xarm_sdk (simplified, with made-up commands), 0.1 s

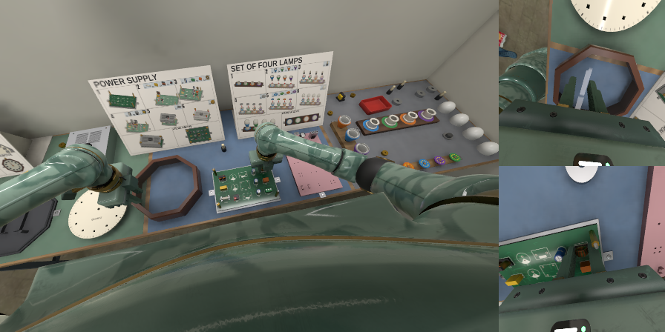R 376 -129 27, 0 0 -100, 0 -100 0, 24. L 328 305 110, -1 1 -100, 100 1 -1, 23. Base. Camera 101 -13 628, 44 -9 -89, -21 -98 0
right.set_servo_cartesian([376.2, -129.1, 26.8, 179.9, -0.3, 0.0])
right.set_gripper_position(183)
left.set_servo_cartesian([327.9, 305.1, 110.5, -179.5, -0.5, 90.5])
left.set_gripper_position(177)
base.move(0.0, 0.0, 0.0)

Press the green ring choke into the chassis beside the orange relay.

right.set_servo_cartesian([376.4, -129.0, 20.5, 180.0, -0.3, 0.0])
right.set_gripper_position(100)
base.move(0.0, -0.1, 0.0)
